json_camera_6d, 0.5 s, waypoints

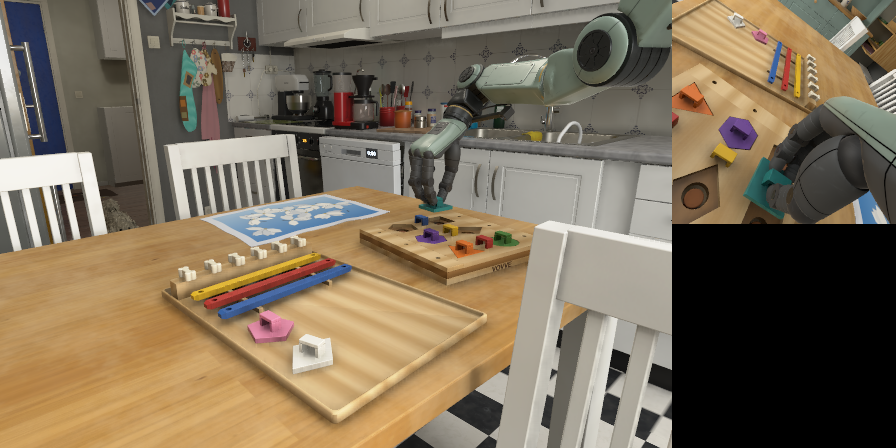R 216 -62 980, 2 96 27, -88 14 -46, 11, tips 20 41 148, 31 71 150, 8 71 150, -13 51 68. Camera 321, -2 -96 -28
{"arm": {"position": [0.216, -0.062, 0.980], "rotation": [0.484, 0.230, -0.844, -0.875, 0.144, -0.462], "gripper": 0.011, "thumb": [0.020, 0.041, 0.148], "index": [0.031, 0.071, 0.150], "middle": [0.008, 0.071, 0.150], "ring": [-0.013, 0.051, 0.068]}}

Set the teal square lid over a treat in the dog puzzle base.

{"arm": {"position": [0.232, -0.057, 1.018], "rotation": [0.484, 0.233, -0.843, -0.875, 0.152, -0.460], "gripper": 0.000, "thumb": [0.021, 0.051, 0.145], "index": [0.030, 0.066, 0.148], "middle": [0.008, 0.067, 0.148], "ring": [-0.013, 0.050, 0.068]}}
